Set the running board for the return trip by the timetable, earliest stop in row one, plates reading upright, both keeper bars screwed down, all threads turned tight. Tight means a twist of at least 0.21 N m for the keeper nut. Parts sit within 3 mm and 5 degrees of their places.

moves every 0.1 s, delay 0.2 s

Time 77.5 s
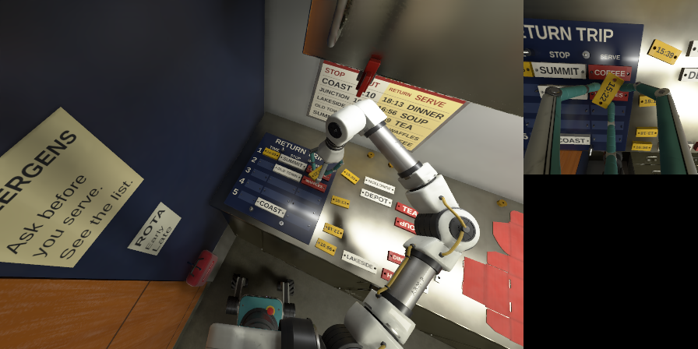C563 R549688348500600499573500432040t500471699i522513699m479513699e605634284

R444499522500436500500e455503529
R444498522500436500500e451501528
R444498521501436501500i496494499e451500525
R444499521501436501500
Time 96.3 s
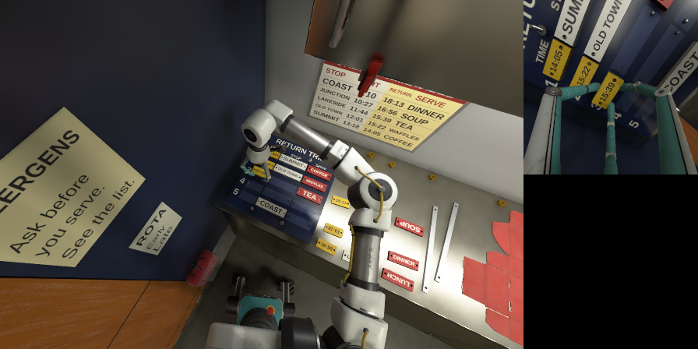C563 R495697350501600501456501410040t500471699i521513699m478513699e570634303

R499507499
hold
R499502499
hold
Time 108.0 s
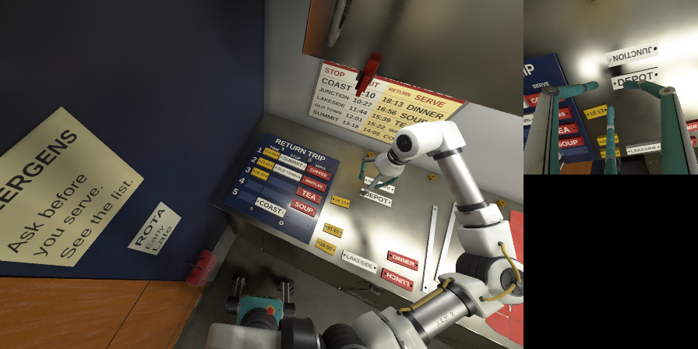C563 R604688336499600500509500400056t500466699i530517699m470517699e630639254

R537518509500545499500e502506497
R522523505500527499500e502507498
R508519501500512499500
R502510500
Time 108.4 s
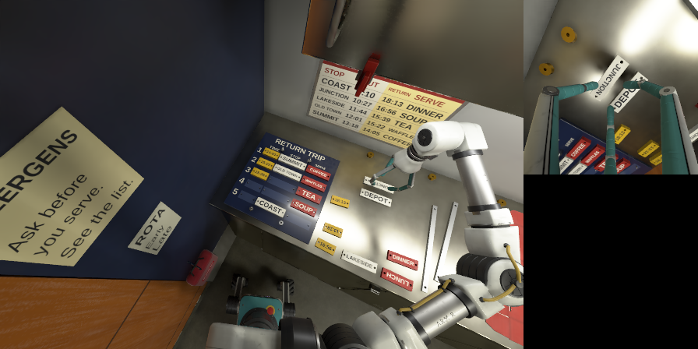C563 R616695339499600500461500408056t500466699i530517699m470517699e631641253

hold
hold
hold
R498504500
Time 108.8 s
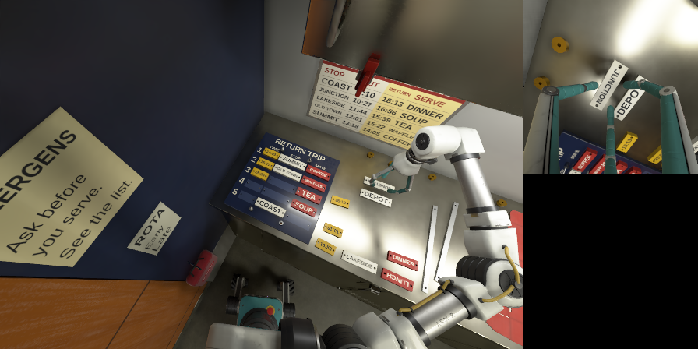C563 R617696339500600500459500409056t500466699i530517699m470517699e631641252

R498509500500500499500
R498513500
R498514499
R499511499
R499508499
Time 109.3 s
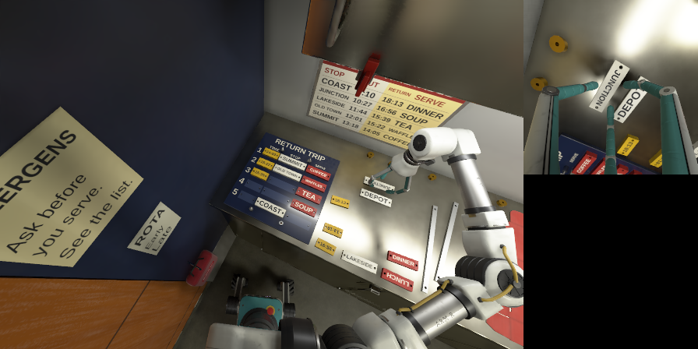C563 R617700339500600500459500409056t500466699i530517699m470517699e631643252

R499504499
hold
hold
hold
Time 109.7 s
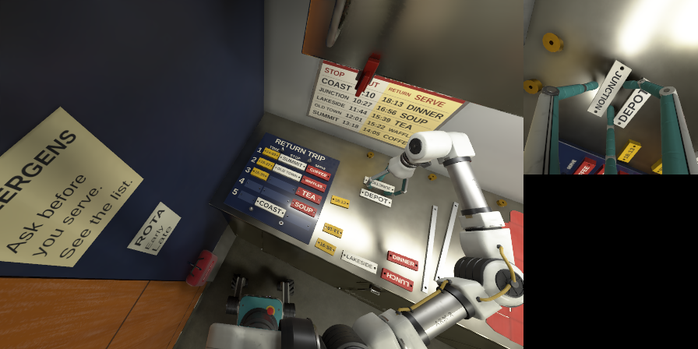C563 R616703339500600500459500409056t500466699i530517699m470517699e631644252

Rt500502500i498499500m502500500
Rt500505500i496498500m504498500
hold
Rt500505500i497498500m503498500
Rt500500501i497498501m503498501
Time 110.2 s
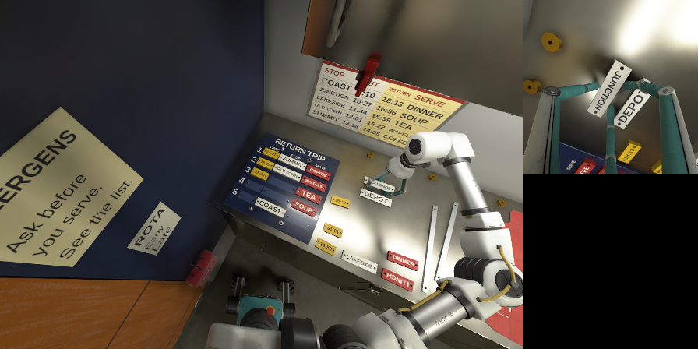C563 R616703339500600500459500409049t500470699i527515699m473515699e631644252

Rt500499500i501500501
Rt500502500i499499500m501499500
Rt500507498i494496498m506497498
R499497499t500510498i490494497m509495497
R499488499
R497476499500498500500t500509498m506493498
R488462498500491500500i496494499m504493499
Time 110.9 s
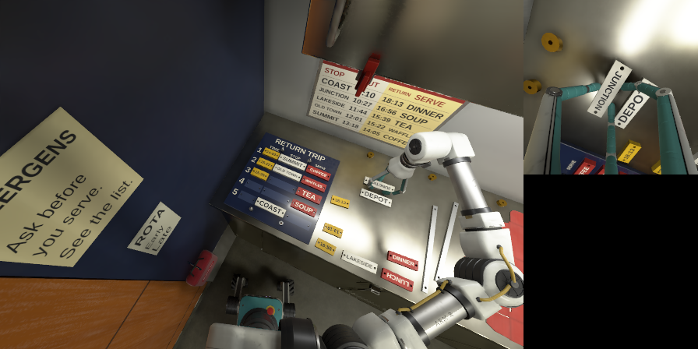C563 R617703339500600500459500409041t500472699i522514699m479515699e631643252

R475455497500481500500
R456464496500464500500m504493499
R440479495500450500500
R430492493500441500500e491496516
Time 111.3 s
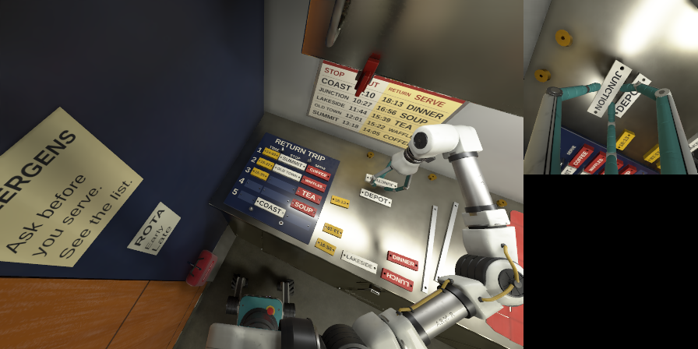C563 R610690339500600500478500403040t500472699i521514699m479514699e630639254

R426497493500438500500i497493499m503493498e489496519
R424498492500437500500e487496521
R424498492500436500500e484496525
R424499492499436500500
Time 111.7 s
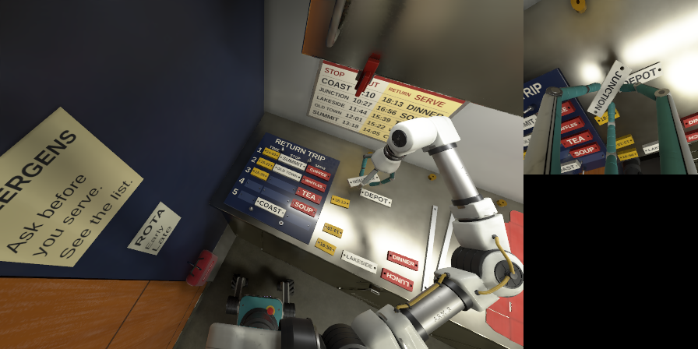C563 R589688337501600500538500407040t500471699i521514699m479514699e626638260

R425499492499436500500
R425499493499436500500i498493499m502492499
R425499493500436501500
R425499493500436501500e469498534
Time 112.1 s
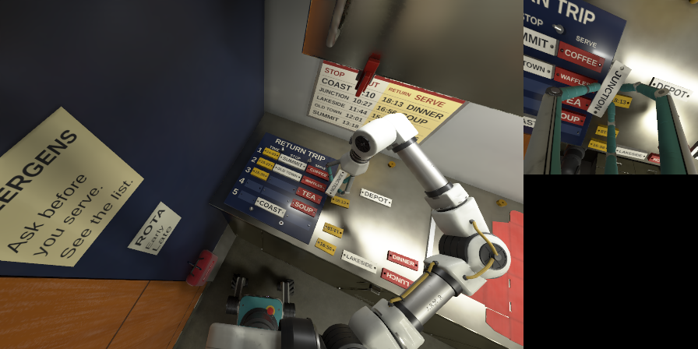C563 R561688334501600500594499467040t500471699i521514699m479514698e619636271

R425499492500436501500e466498534
R425499493499436500500e462499535
R425500492499437500500i499493499m502493499e458499535
R430504493499441500500
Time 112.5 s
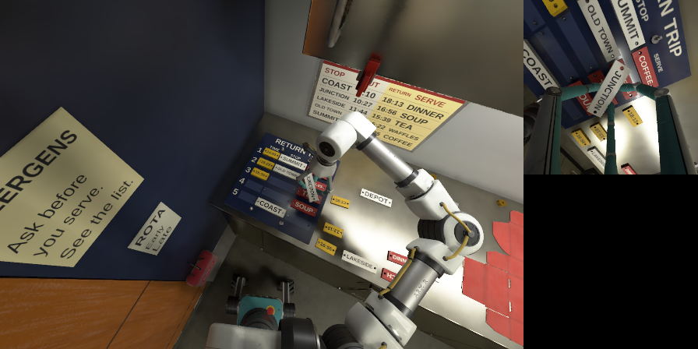C563 R539688333501600501595499532040t500471699i521513699m478513699e607635283

R438510493500448500500
R457517495500463501500
R475521497500478501500
R490517498
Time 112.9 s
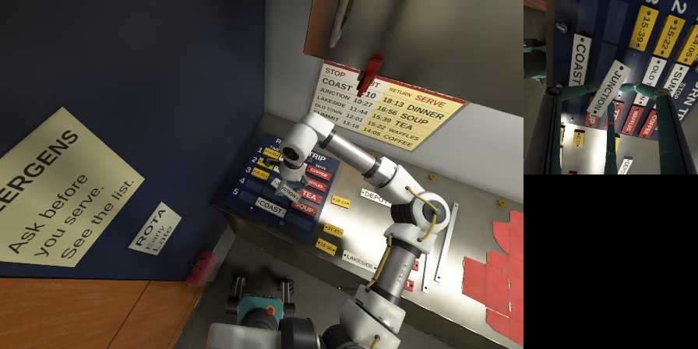C563 R517691330501600500555499584040t500471699i522513699m478513699e594636293

hold
hold
hold
hold
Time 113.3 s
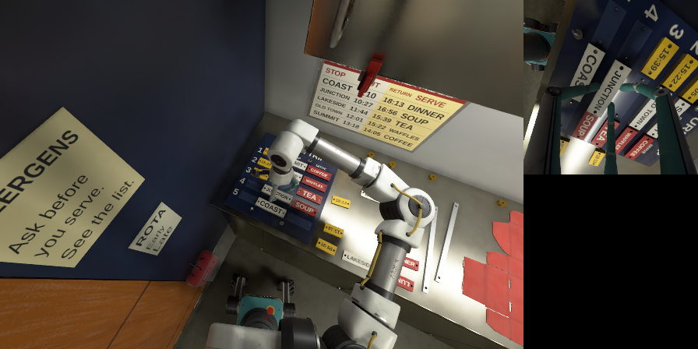C563 R513696330500600500543500590040t500471699i522513699m478513699e593639294

R499500500501500500500
R499502500502500501500
R499505500
R499507499
R499508499
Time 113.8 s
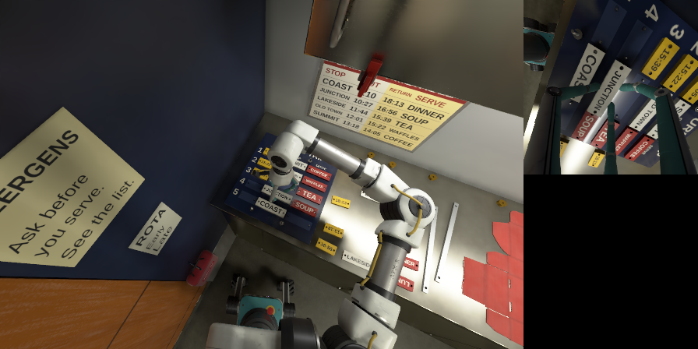C563 R513697330499600502543499590040t500471699i522513699m478513699e594639294

R499507499
R499505499
hold
hold
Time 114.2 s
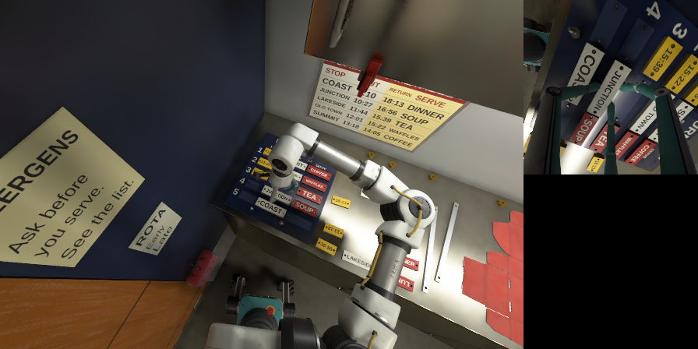C563 R513699330499600502544499590040t500471699i521513699m478513699e594641294

hold
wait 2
R499499499500501499500t500505499i500497499m501497499
Rt500500499i500500501m500500501
Rt500499500i501500500m499500500
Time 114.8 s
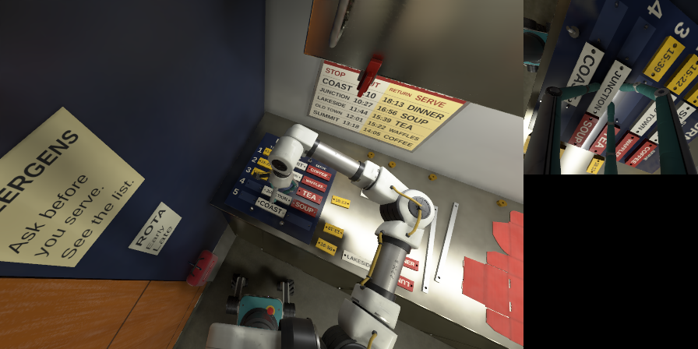C563 R513700330500600502544499590041t500470699i522513699m478514699e594641294

R499498499t500499500i502501500m498500500
R499489499t500498500m497501499
R501478499t500498500i503501500m497501500
R515468497500499500500t500496500i506503500m494503500
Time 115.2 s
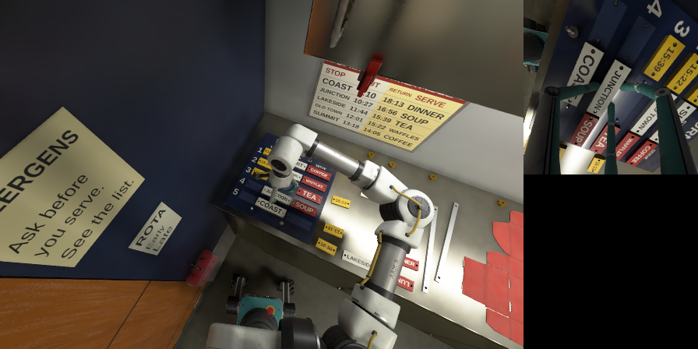C563 R513699330500600502544499590045t500468699i523515699m476514699e594640294

R534464496500498500500t500498500
R555473494500497500500i504502500
R570485492500496500500e551501461
R578495492499496500500e554507455
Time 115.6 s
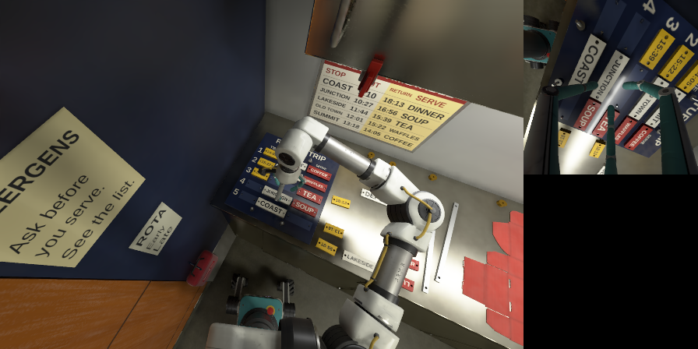C563 R523689329500600502543499590056t500465699i529517699m471517699e601637289

R581498492499495500500e552510452
R581499491499495500500e547512451
R580500491499496499500e542512451
R576505491499496499500e536513453
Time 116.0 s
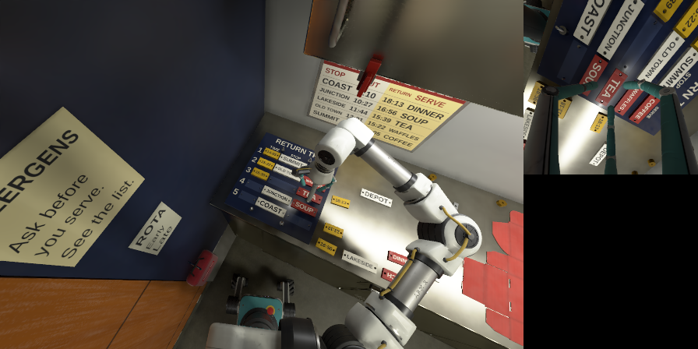C563 R550688327499600501538499593056t500465699i530518699m471517699e618639273

R568511492e529512458
R547519495500497499500
R526523497
R509518498500499499500
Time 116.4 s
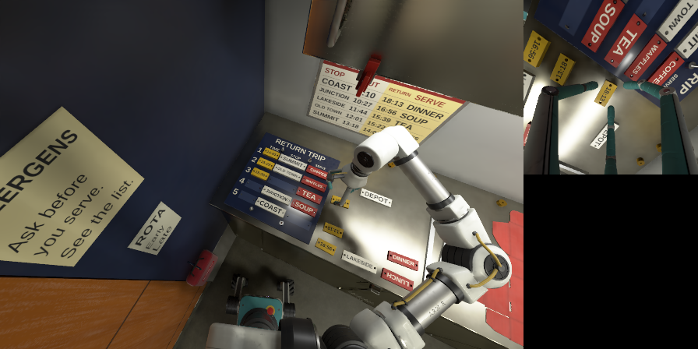C563 R573692325499600500534500594056t500465699i530518699m471517699e628643259

R501509499
hold
hold
hold
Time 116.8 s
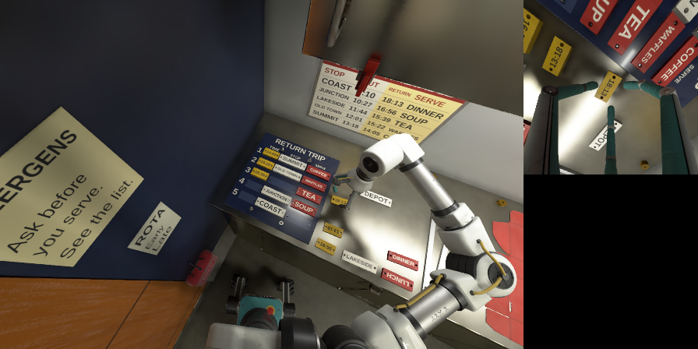C563 R575696325500600500533500594056t500465699i530518699m471517699e629645257

R499504499
R499510499
R499514499
R499514500
R499511499
